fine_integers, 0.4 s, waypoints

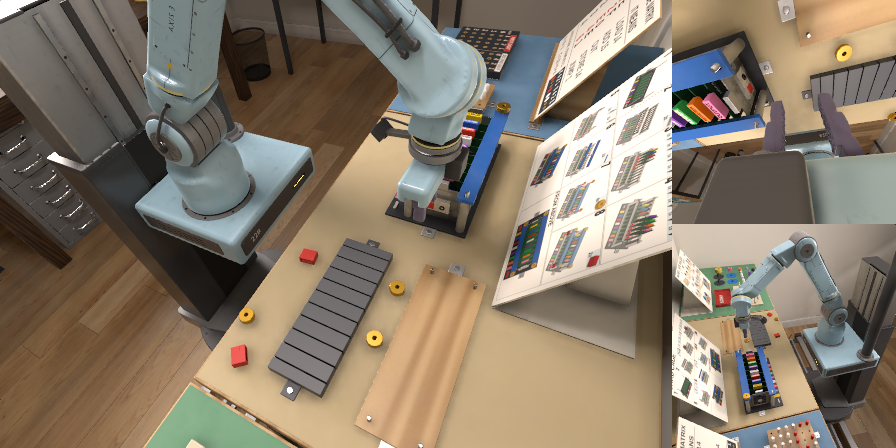R 529 23 138, 0 0 -100, -5 -100 0, 34. Base. Camera 632 -383 567, -37 53 -76, 88 46 -11
52921,2334,13796,-31386,797,-15,3433,0,0,0

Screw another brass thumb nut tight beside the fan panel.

51300,-5680,12521,-30929,-5759,21,3434,1,7,5
